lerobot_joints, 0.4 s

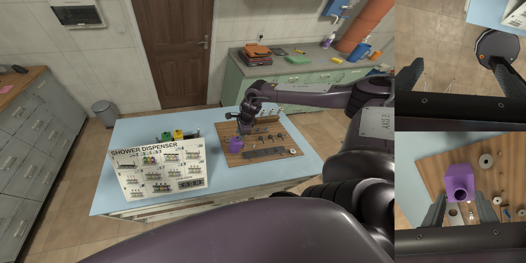R joints 100 62 -123 94 -66 3 49, 468 -373 168, 0 0 -100, 95 -31 0, 44. L joints 17 137 -17 112 -75 43 103, 326 484 457, 0 0 -100, 0 -100 0, 110. Torso joints 910. Base. Head -17 52. Camera 127 -22 754, 59 -18 -79, -30 -95 0
{"right_j1.pos": 100.3, "right_j2.pos": 61.8, "right_j3.pos": -122.9, "right_j4.pos": 93.8, "right_j5.pos": -65.8, "right_j6.pos": 3.1, "right_j7.pos": 49.2, "right_grip.pos": 40, "left_j1.pos": 16.6, "left_j2.pos": 136.8, "left_j3.pos": -17.5, "left_j4.pos": 111.7, "left_j5.pos": -75.1, "left_j6.pos": 42.7, "left_j7.pos": 103.1, "left_grip.pos": 100, "t1.pos": 910.2, "forward.pos": 0.0, "left.pos": 0.0, "turn_left.pos": 0.0, "pan.pos": -17.4, "tilt.pos": 51.9}

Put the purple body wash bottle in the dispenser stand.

{"right_j1.pos": 96.1, "right_j2.pos": 60.1, "right_j3.pos": -123.4, "right_j4.pos": 91.0, "right_j5.pos": -61.9, "right_j6.pos": 2.5, "right_j7.pos": 47.5, "right_grip.pos": 40, "left_j1.pos": 16.6, "left_j2.pos": 136.8, "left_j3.pos": -17.4, "left_j4.pos": 111.7, "left_j5.pos": -75.1, "left_j6.pos": 42.7, "left_j7.pos": 103.1, "left_grip.pos": 100, "t1.pos": 910.2, "forward.pos": 0.0, "left.pos": 0.0, "turn_left.pos": 0.0, "pan.pos": -17.3, "tilt.pos": 51.9}
